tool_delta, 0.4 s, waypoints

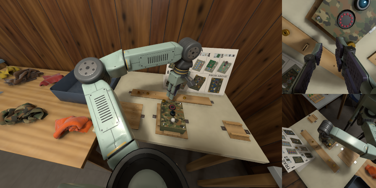R 180 383 375, 0 100 0, -87 0 -50, 27. Base. Camera 490, 0 71 70, 100 0 0

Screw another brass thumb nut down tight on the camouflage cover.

R512392535500500415500 B500500500
